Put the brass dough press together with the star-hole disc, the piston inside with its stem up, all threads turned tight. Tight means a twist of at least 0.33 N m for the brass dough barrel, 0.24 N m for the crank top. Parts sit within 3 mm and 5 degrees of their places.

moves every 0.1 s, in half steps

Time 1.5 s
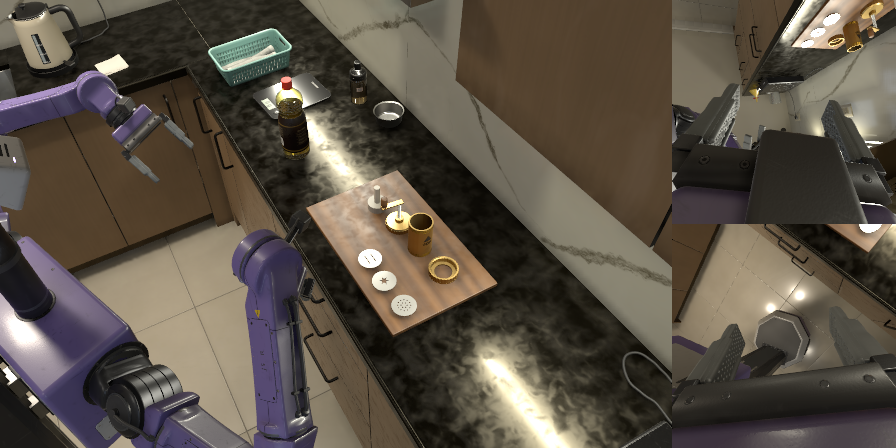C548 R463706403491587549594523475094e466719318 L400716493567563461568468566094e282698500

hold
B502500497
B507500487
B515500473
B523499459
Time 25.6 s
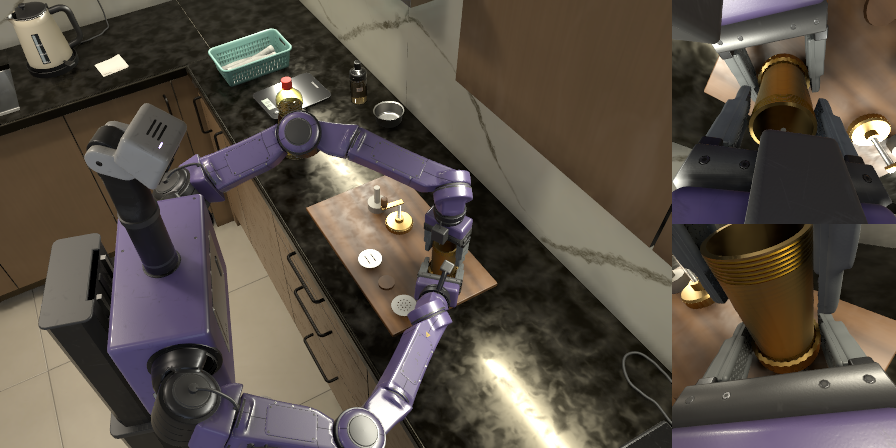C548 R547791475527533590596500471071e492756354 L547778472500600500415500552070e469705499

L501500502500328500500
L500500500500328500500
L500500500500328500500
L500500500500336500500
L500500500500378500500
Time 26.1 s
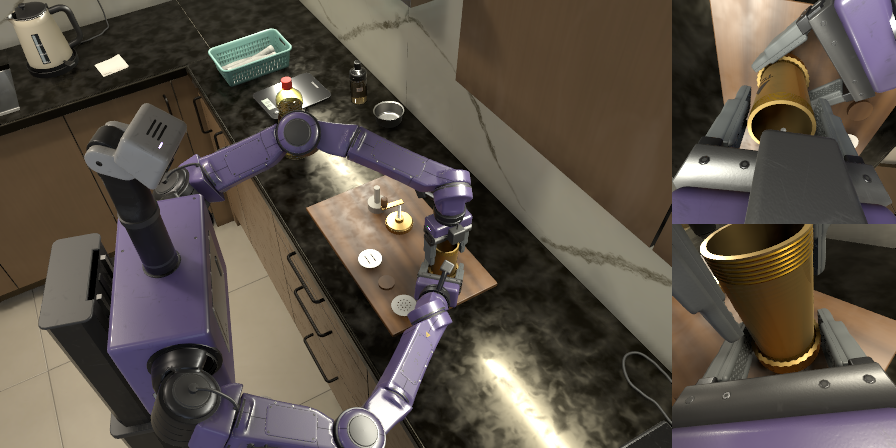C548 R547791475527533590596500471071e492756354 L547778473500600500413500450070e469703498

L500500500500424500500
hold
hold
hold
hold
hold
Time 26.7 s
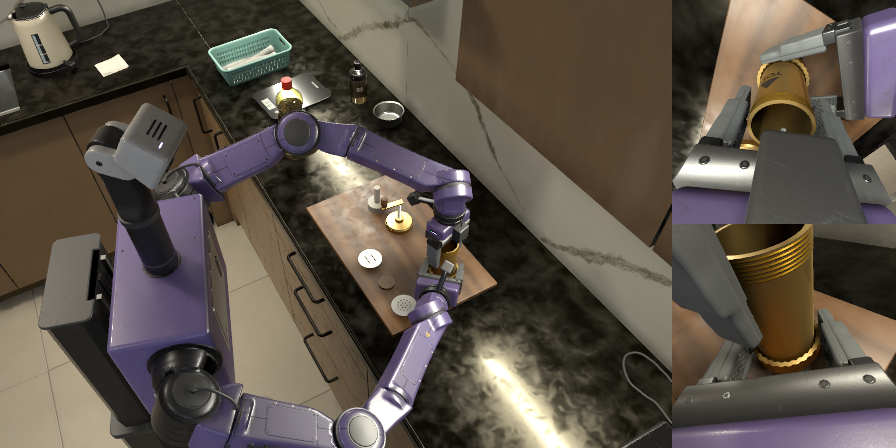C548 R547791475527533590596500471071e492756354 L547778473500600500427500431070e469703497

L500500500500500500482
hold
hold
hold
L499500498500510500500
L499502498500550500500
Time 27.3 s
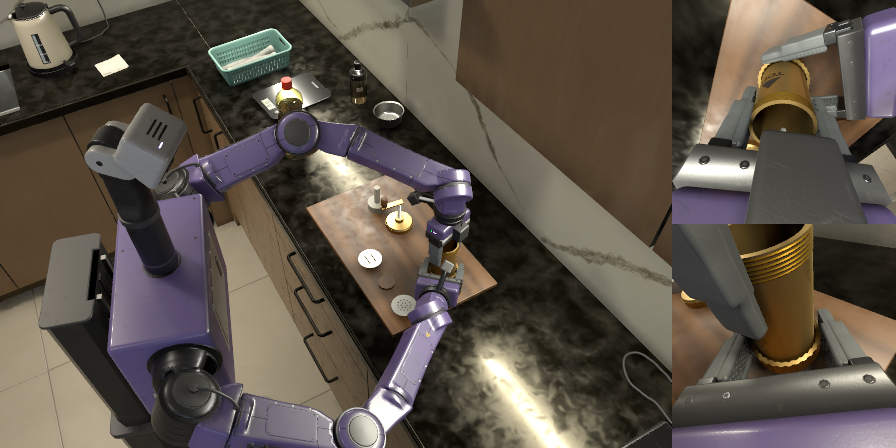C548 R547791475527533590596500471071e492756354 L547778473500600500426500432060e469703497

L499502498500598500490
L499502498500638500500
L499504498500660500500
L499504498500668500500
L499504498500672500500e501504502
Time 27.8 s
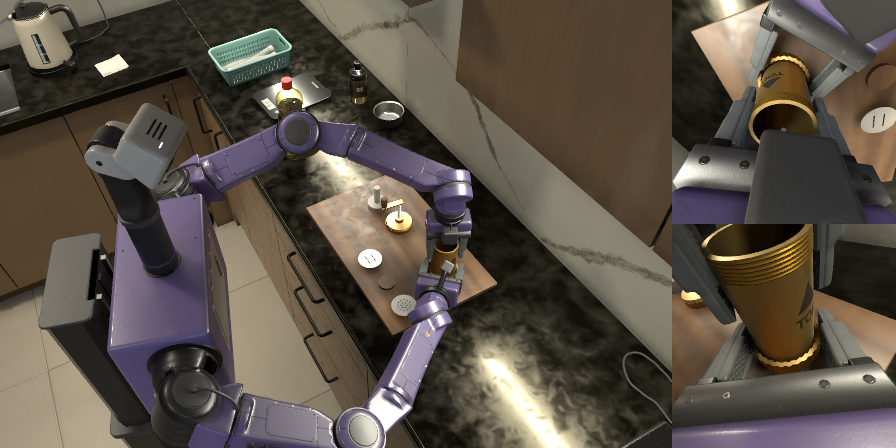C548 R547791475527534590596500471071e492756354 L547779473500600500401500511060e469704498

L499504498500672500500
L499504498500674500500
L499504498500674500500
L499504498500674500500
L499504498500674500500
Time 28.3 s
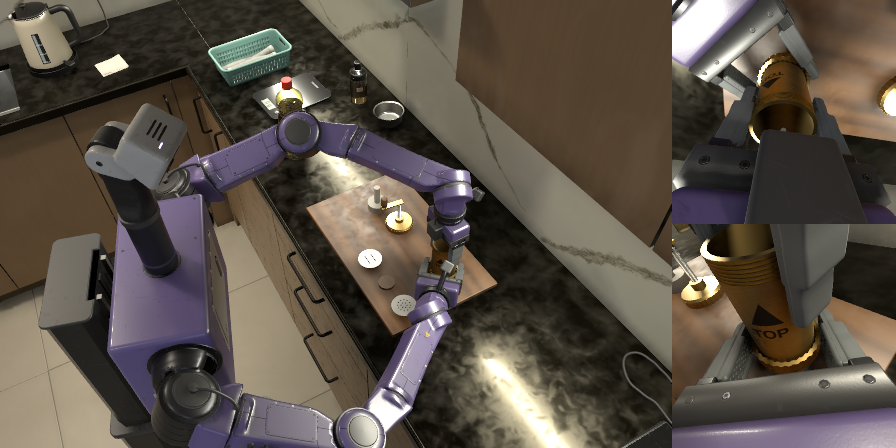C548 R547791475527533590596500471071e492756354 L547779473500600500464500593060e469705499

L499502498500674500500
L499504498500674500500
L499504498500674500500
L499504498500674500500
L499504498500672500500
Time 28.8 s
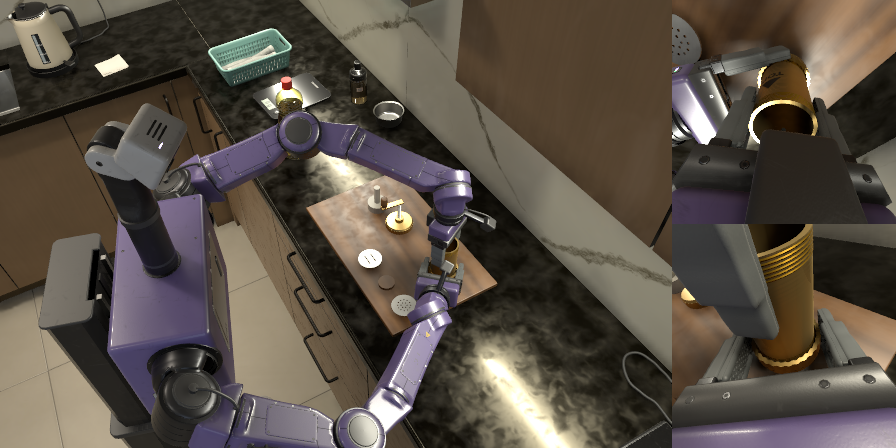C548 R547791475527533590596500471071e492756354 L547779473500600500558500582060e469706500

L499502498500672500500
L499502498500672500500
L499504498500674500500
L499504498501674502500e501500497
L499504498501674502500
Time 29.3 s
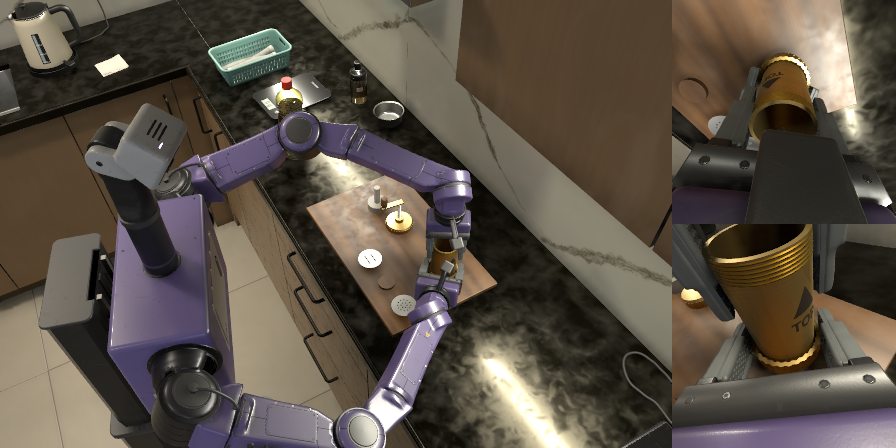C548 R547791475527533590596500471071e492756354 L547779473500600500599500487060e469707501

L499504498501674502500
L499504498500674500500
L499504498500666500500
L499502498500626500500
hold
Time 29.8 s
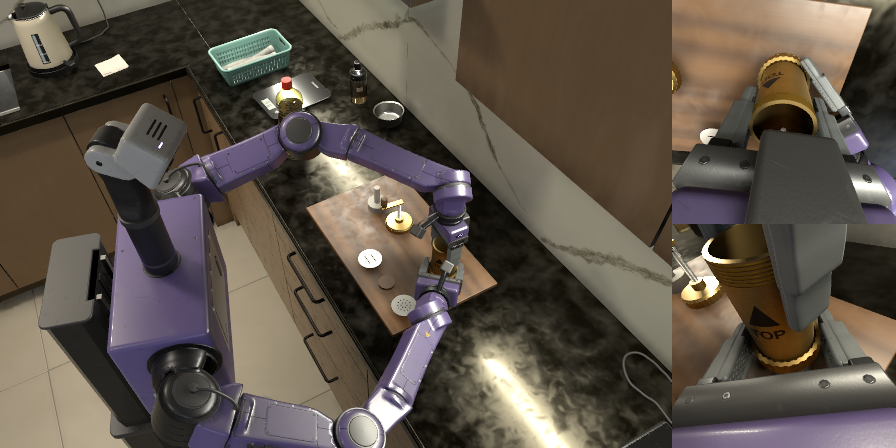C548 R547791475527533590596500471071e492756354 L547779473500600500533500406060e469708501

hold
L499502498500514500500
hold
hold
hold
L500502500500502500511
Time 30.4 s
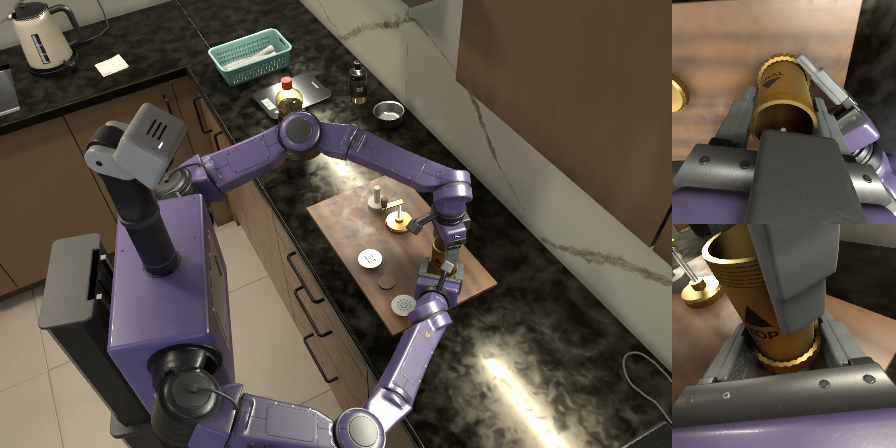C548 R547791475527533590596500471071e492756354 L547779473500600500524500403060e469708502

L500500500500494500500
L500500500500454500500
L500498500500406500500
L500500500500366500500
L500500500500346500500
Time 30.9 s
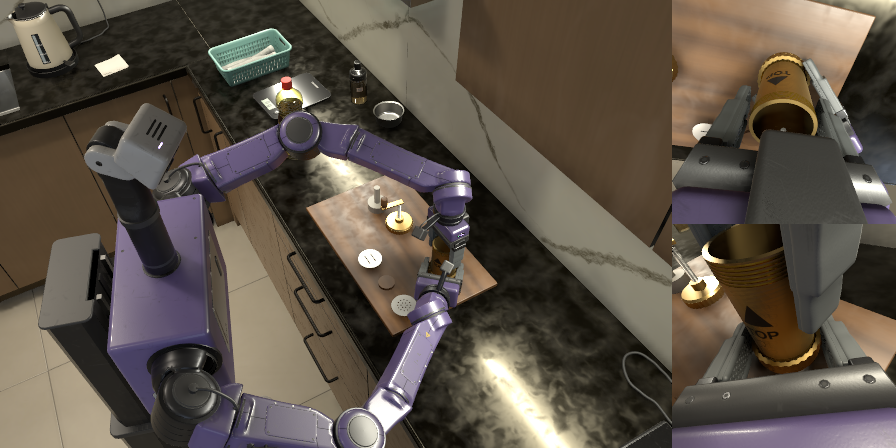C548 R547791475527533590596500471071e492756354 L547779473500600500554500416071e469708502

L500500500500338500500e501494494
L500500500500336500500
L500500500500334500500
L501500502500334500500
L501500502500334500500
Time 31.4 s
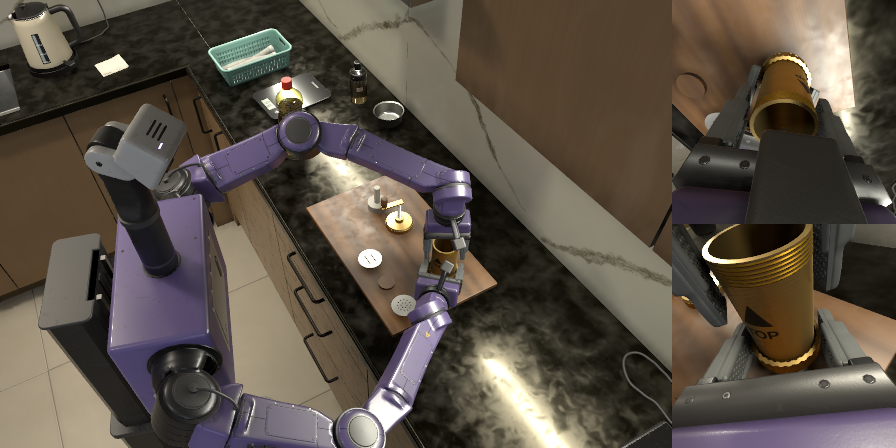C548 R547791475527533590596500471071e492756354 L546779473500600500600500503071e469707501

L501500502500334500500
L502500499500332500500
L502500499500332500500e500494493
L502500499500332500500
L500500500500334500500
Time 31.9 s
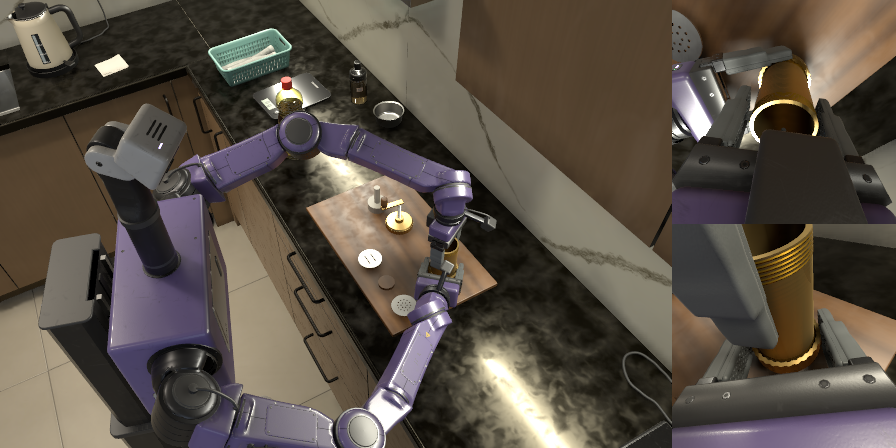C548 R547791475527533590596500471071e492756354 L547779472500600500546500589071e469706500

L500500500500334500500
L500500500500334500500
L500500500500334500500
L500500500500334500500e499488491
L500500500500334500500
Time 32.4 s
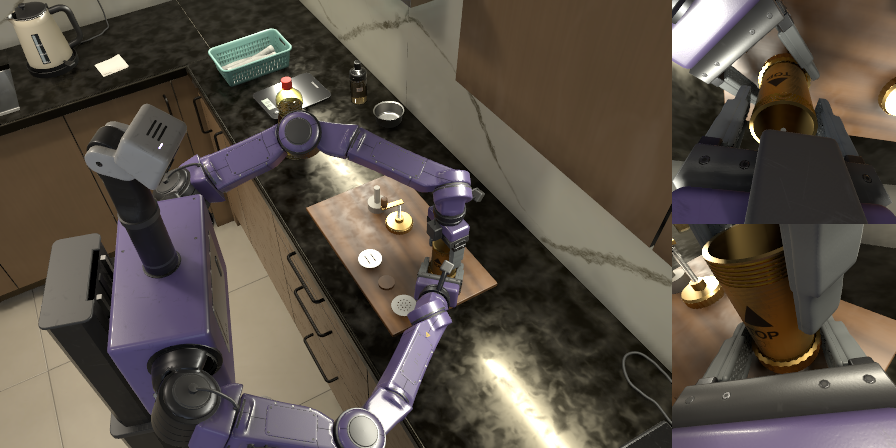C548 R547791475527533590596500471071e492756354 L547779473500600500446500584071e469705500

L500500500500334500500
L501502502500332500500
L501502502501332502500
L501502502501332502500
L500500500500334500500
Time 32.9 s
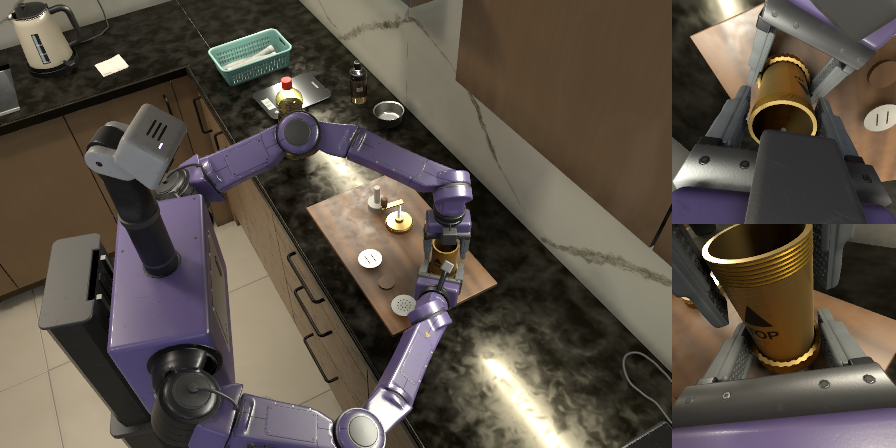C548 R547791475527533590596500471071e492756354 L547779473500600500400500494071e469704498

L500500500500334500500
L500500500500334500500
L500500500500334500500
L500500500500342500500
L500500500500380500500
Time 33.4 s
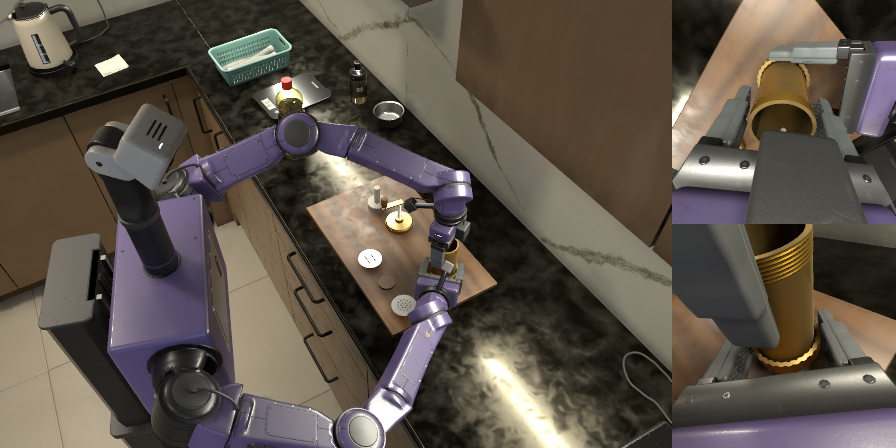C548 R547791475527533590596500471071e492756354 L547779473500600500455500411071e469703497

L500500500500426500500
hold
hold
hold
hold
